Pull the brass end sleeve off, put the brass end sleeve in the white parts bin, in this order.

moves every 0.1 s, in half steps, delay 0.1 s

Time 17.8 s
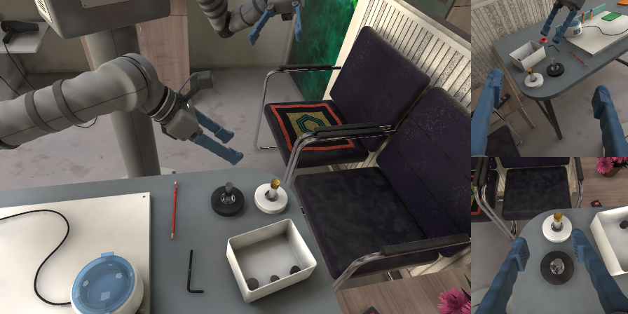C547 R509619358573566514525493403060e382599343 L531589440473536411415534540124e497620535

R575582491512510492500
R561566494509508493500
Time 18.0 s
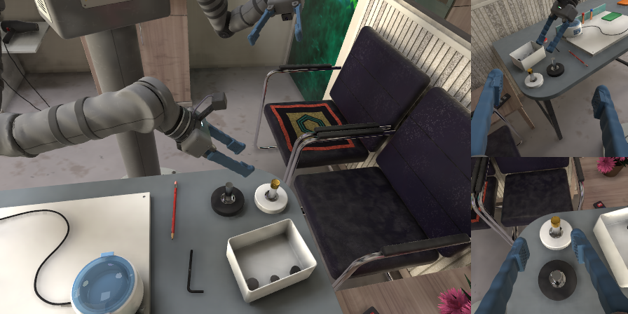C547 R517627357575564515522497403060e387603347 L531589440473536411415534539124e497620535

R543548496507506494500
R525526497
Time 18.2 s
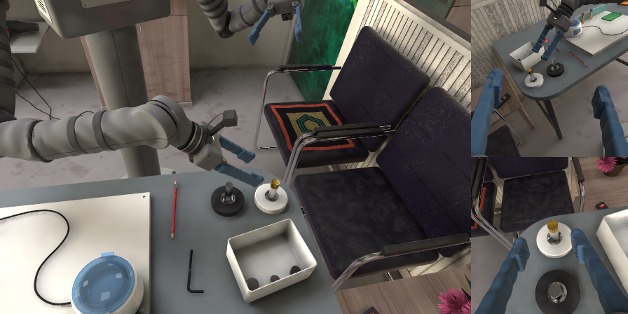C547 R522633357577562515520499402060e390606350 L531589440473536411415534540124e497620535

hold
R504502500500502500500
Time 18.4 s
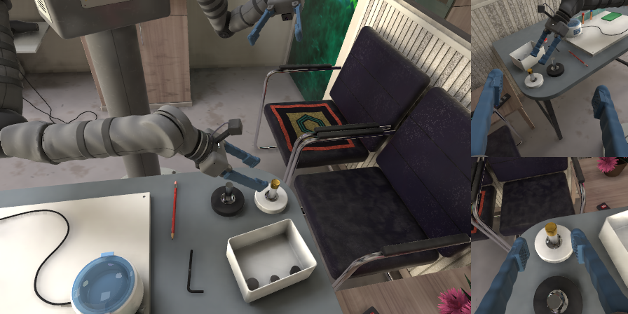C547 R524635357577561515519500402060e390606351 L531589440473536411415534540124e497620535

R500500500
hold
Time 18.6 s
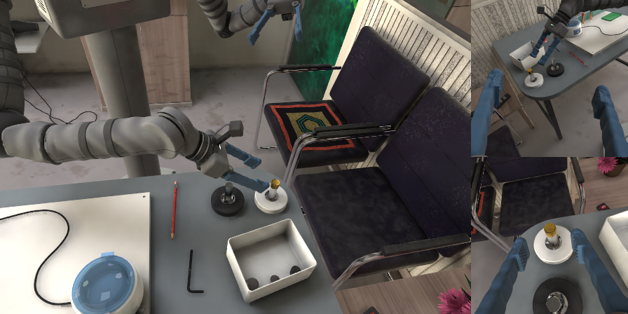C547 R524636357578561515519500402060e391607351 L531589440473536411415534540124e497620535

hold
R504504501
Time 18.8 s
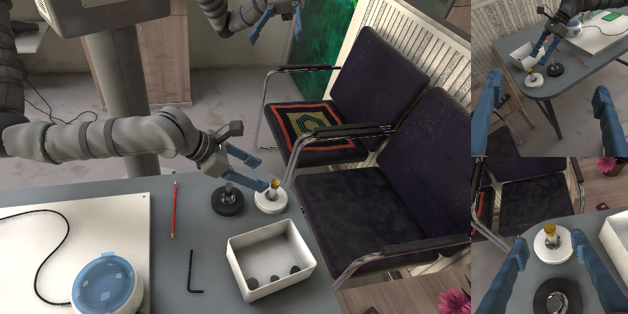C547 R524636357578561515519500402060e391607351 L531589440473536411415534539124e497620535

R512510503
R526520504
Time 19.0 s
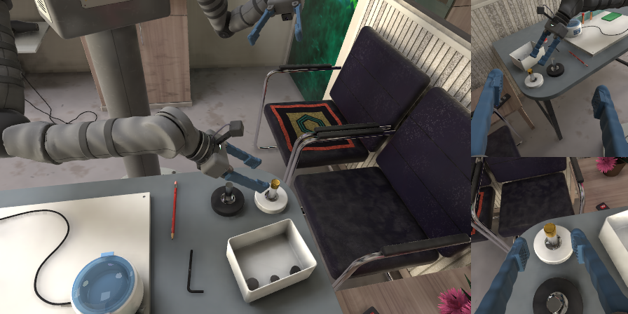C547 R525636357578561515519500402060e391607352 L531589440473536411415534539124e497620535

R539532505
R549540507
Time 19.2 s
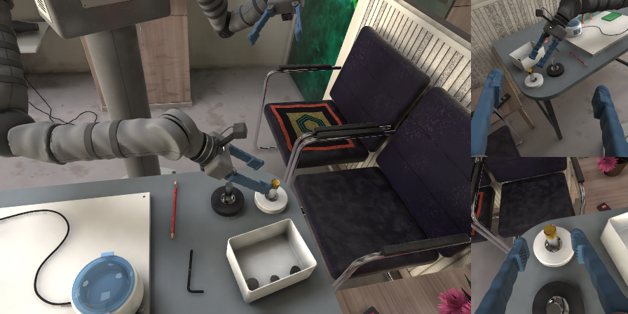C547 R528639357577561515519500402060e394607353 L531589440473536411415534539124e497620535

R553544508
R546538508
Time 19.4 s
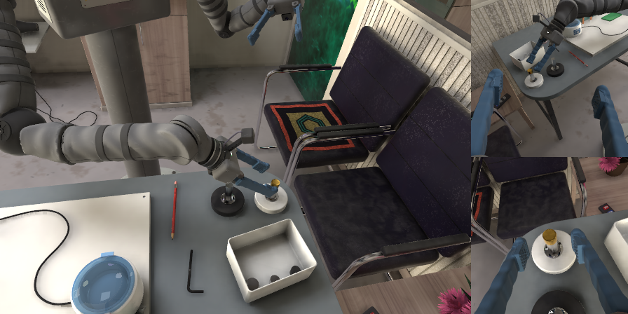C547 R533643358577561515519500402060e399608355 L531589440473536411415534540124e497620535

R535528505
R520518504
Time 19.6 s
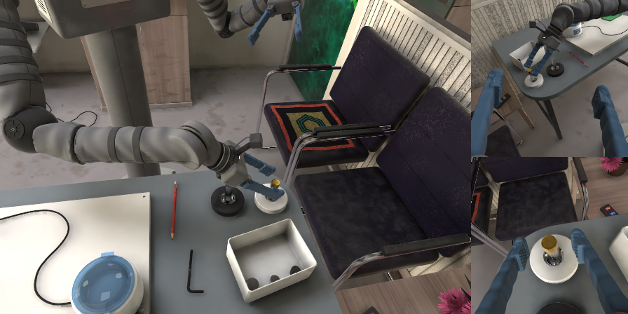C547 R536646359577561515519500402060e402608357 L531589440473536411415534540124e497620535

hold
hold
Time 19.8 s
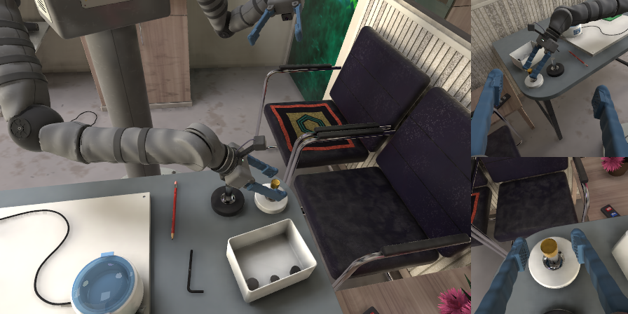C547 R537647359578561515519500402060e404608358 L531589440473536411415534540124e497620535

hold
hold
R500500500500500500460
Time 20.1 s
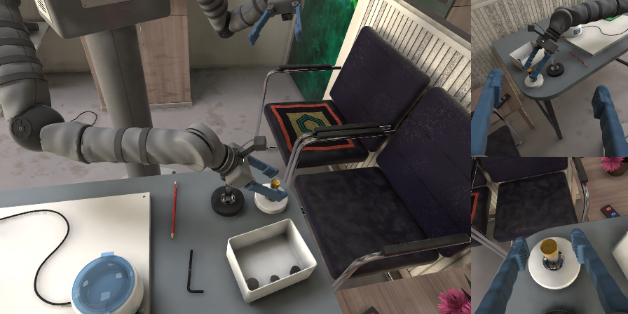C547 R537647359578561515519500402060e404608358 L531589440473536411415534539124e497620535

R500500500500500500460
R500500500500500500460
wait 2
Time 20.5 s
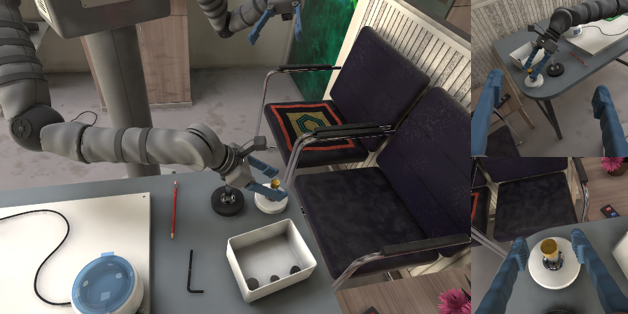C547 R537647359578561515519500402049e404608358 L531589440473536411415534539124e497620535

R500500500500500500460
R500500500500500500478
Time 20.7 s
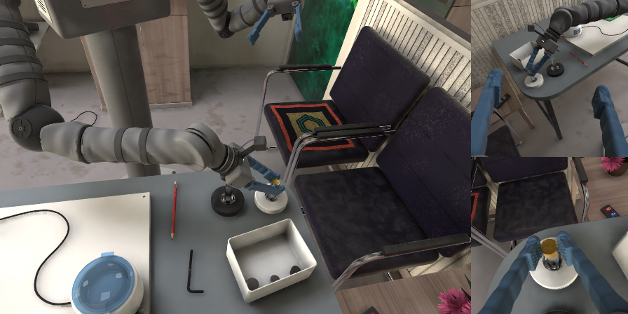C547 R537647359578561515519500402021e403608358 L531589440473536411415534539124e497620535

hold
hold
hold
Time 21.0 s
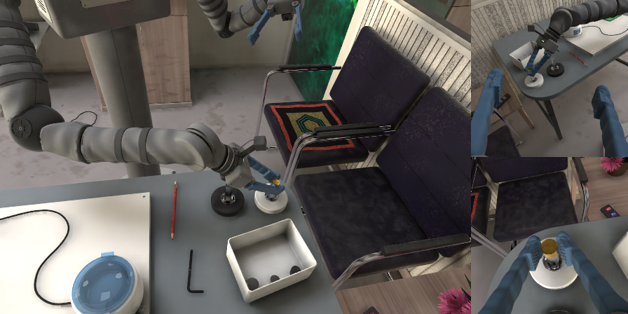C547 R537647359578561515519500402021e403608358 L531589440473536411415534539124e497620535

R500498500
R500492500
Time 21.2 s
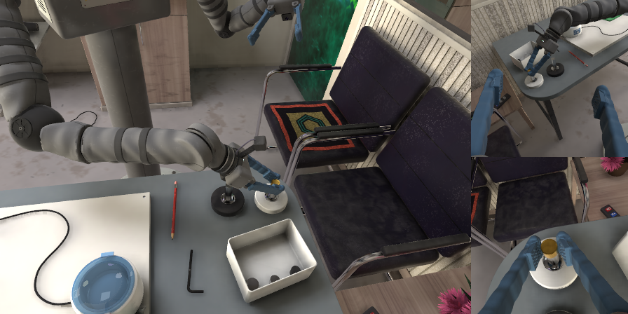C547 R537647359578561515519500402020e404608358 L531589440473536411415534539124e497620535

R500482500
R500474500
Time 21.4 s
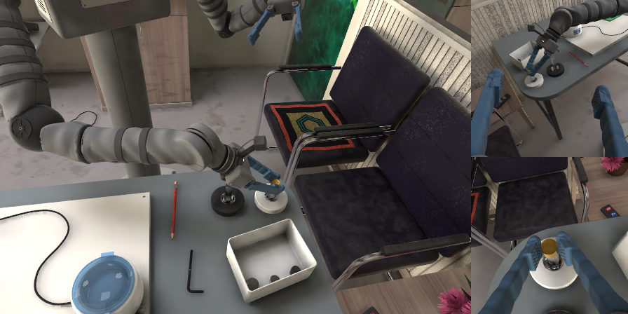C547 R537646359577561515518500402020e404608358 L531589440473536411415534540124e497620535

R500466500
R500456500
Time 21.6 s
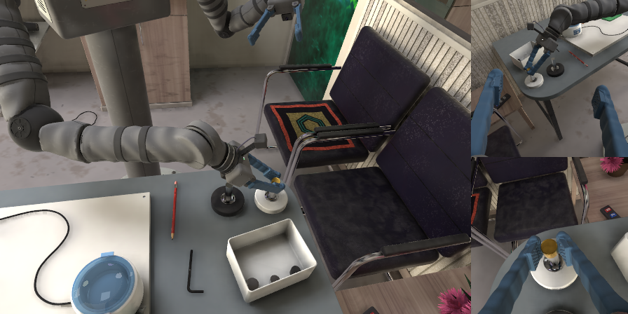C547 R537644359578561515518500402020e403607357 L531589440473536411415534540124e497620535

R501452498
R501454498
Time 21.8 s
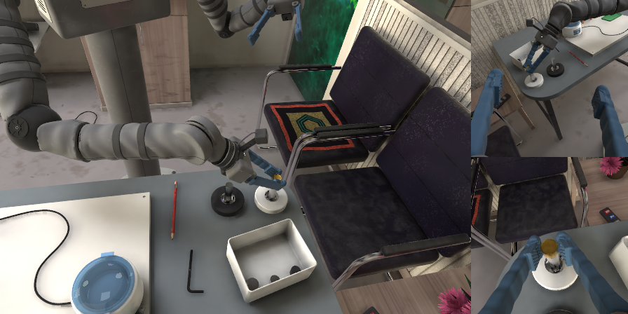C547 R537640359578561515518500402020e404605355 L531589440473536411415534540124e497620535

R500466500
hold
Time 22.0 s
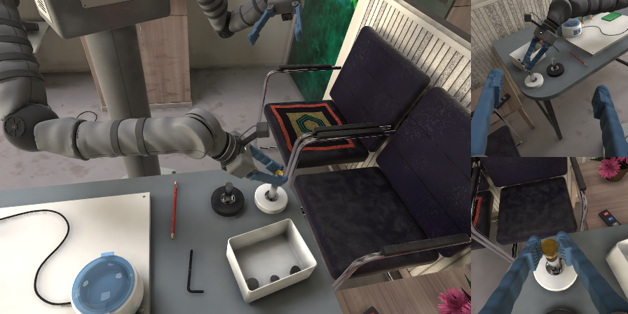C547 R537636359578561514518500402020e404604354 L531589440473536411415534539124e497620535

hold
hold
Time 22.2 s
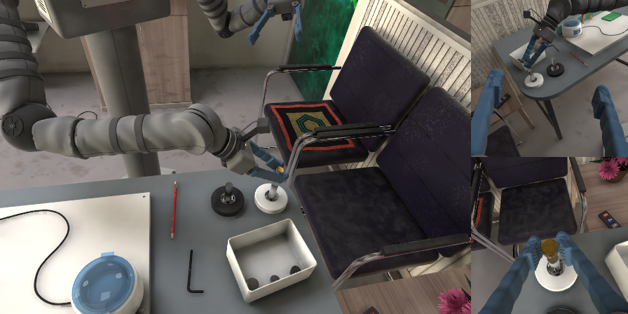C547 R537634359578561515518500402020e404604354 L531589440473536411415534539124e497620535

R501500498
R498500488499504502500
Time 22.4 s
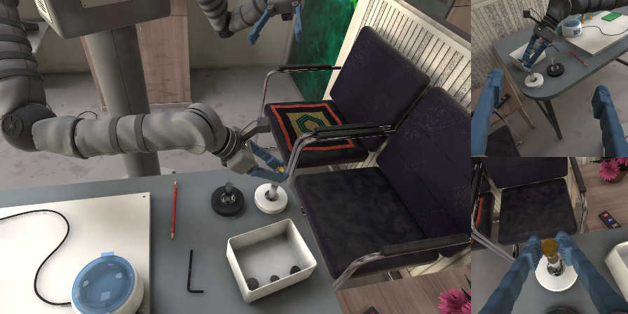C547 R537634359578561515519500402020e404604354 L531589440473536411415534539124e497620535

R496498473500508506500
R492500445499514513500
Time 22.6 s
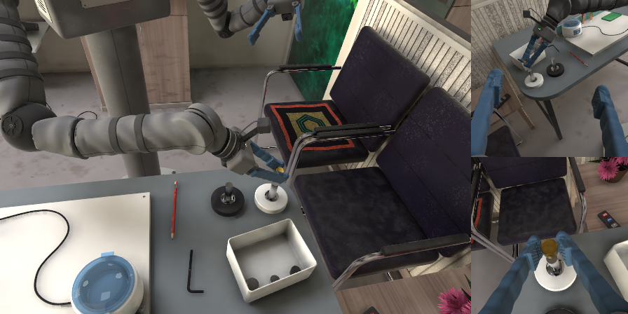C547 R537634357577562513517500401020e404603353 L531589440473536411415534539124e497620535

R487500419501522518500
R483502398501528524500
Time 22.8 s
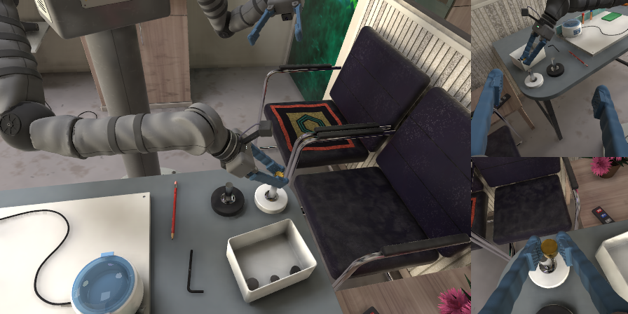C547 R536634351575566509511501401020e405601352 L531589440473536411415534539124e497620535

R482500385500532528500
R480500378499534530500
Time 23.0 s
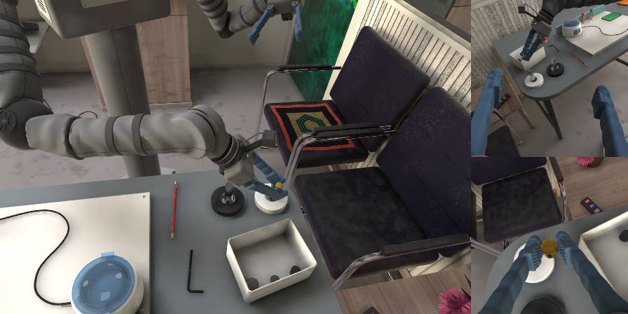C547 R535634341570572503502502400020e407596349 L531589440473536411415534539124e497620535

R480502378501534530500e537430472
R486516386500532528500e544436483
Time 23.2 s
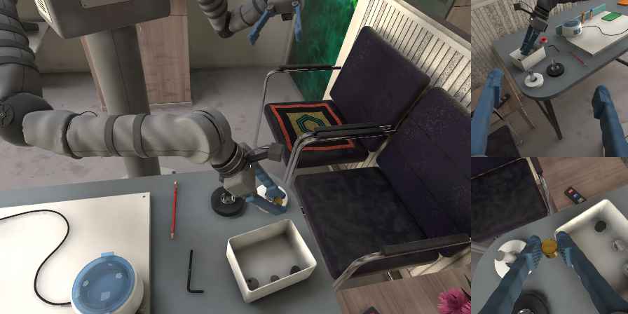C547 R533635330563578496491502400020e410591347 L531589440473536411415534539124e497620535

R493532400499528523500
R503554428500520517500
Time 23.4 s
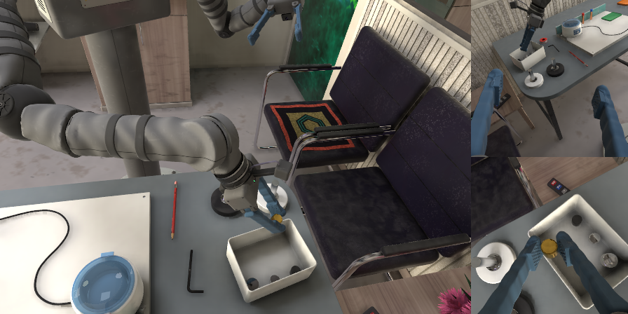C547 R532637320556582491482501402020e414586346 L531589440473536411415534540124e497620535

R512570453498512510500
R518582477
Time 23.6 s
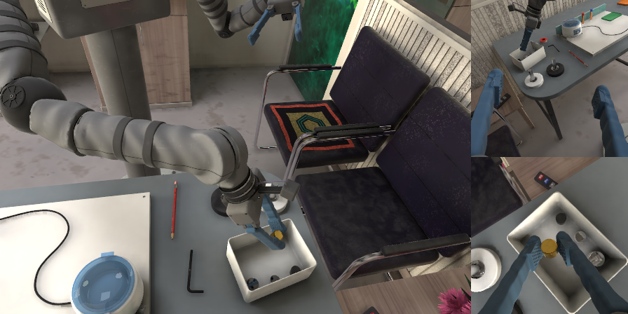C547 R533642315552585489478501403020e419584348 L531589440473536411415534540124e497620535

R522584489
R521574496
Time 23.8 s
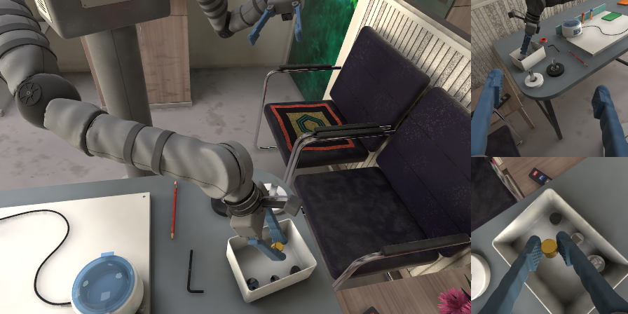C547 R534650314551585488477500403020e424585352 L531589440473536411415534540124e497620535

R518560499
R513546501
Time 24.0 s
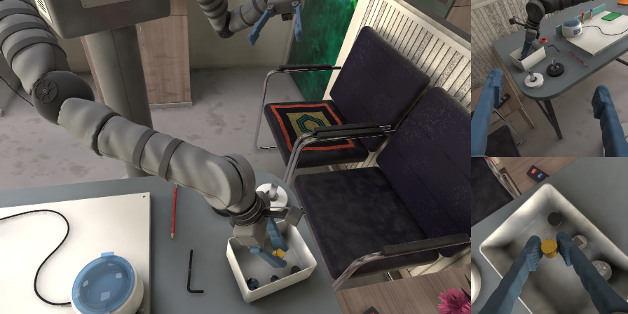C547 R536655313551585488477500403020e428585356 L531589440473536411415534540124e497620535

R509534499
R506520500
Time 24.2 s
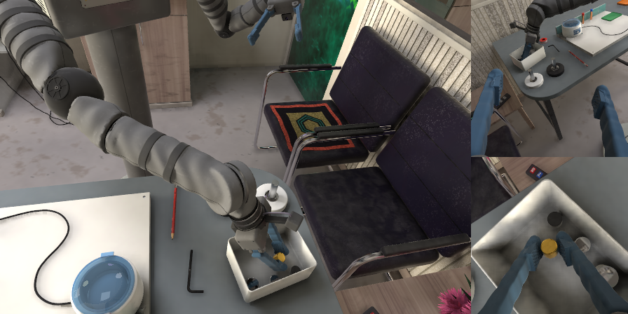C547 R537659313552585488477500403020e431585358 L531589440473536411415534540124e497620535

hold
hold
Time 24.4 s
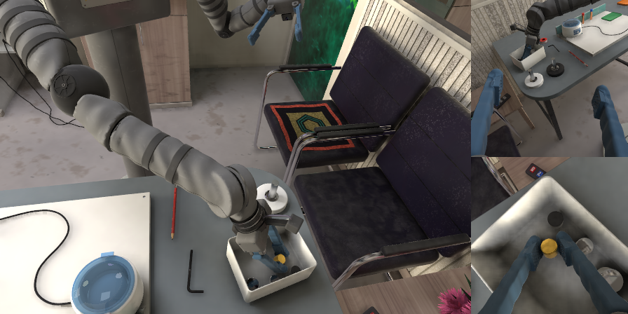C547 R537660313552585488477500403020e432584359 L531589440473536411415534540124e497620535

hold
R500500500500500500512
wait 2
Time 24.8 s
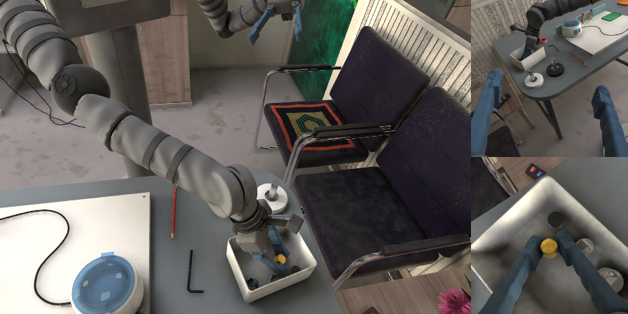C547 R537660313552585487477500403020e432584359 L531589440473536411415534539124e497620535

hold
hold
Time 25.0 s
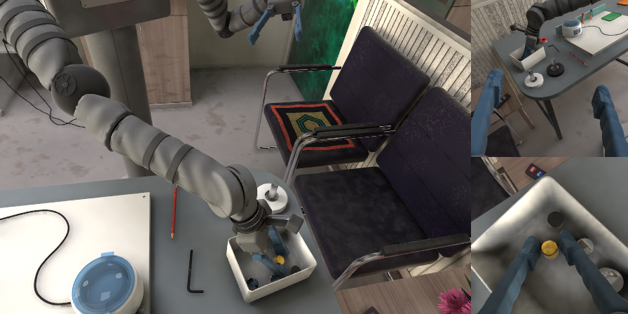C547 R537660313552585487477500403033e432584359 L531589440473536411415534539124e497620535

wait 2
R497490501
R493474501
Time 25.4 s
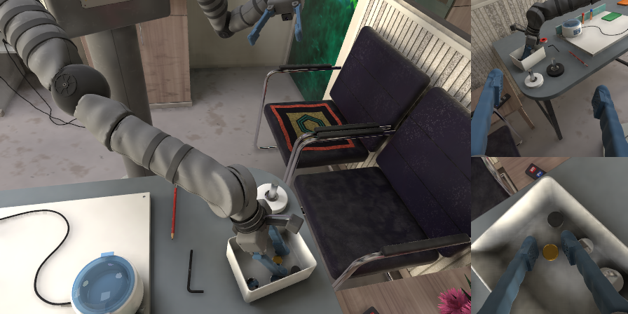C547 R537660313552585487477500403033e432584359 L531589440473536411415534539124e497620535

R486448503
R478426506
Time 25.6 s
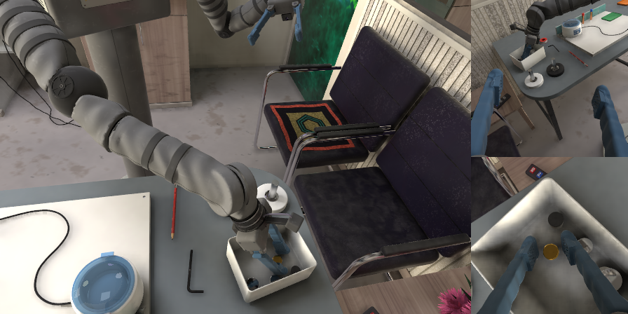C547 R537657313552585487477499403033e428585356 L531589440473536411415534540124e497620535

R471408508501500496500
R467398508499500491500
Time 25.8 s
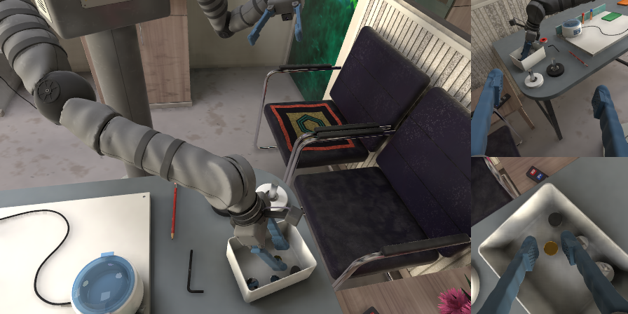C547 R535650314552585487477499403033e422585351 L531589440473536411415534539124e497620535

R459394510497500481500e399498435
R452396513494500472500
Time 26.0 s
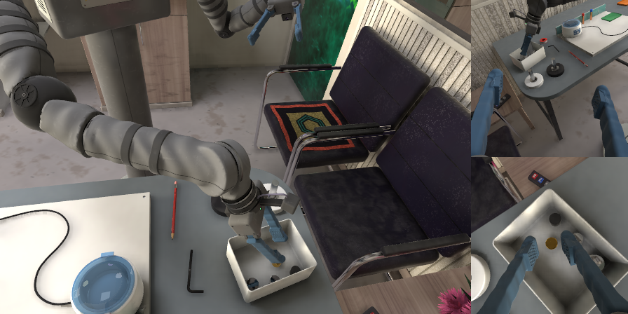C547 R532641315554583486476499403033e413585345 L531589440473536411415534539124e497620535

R451408515494498467500
R456420512495498465500
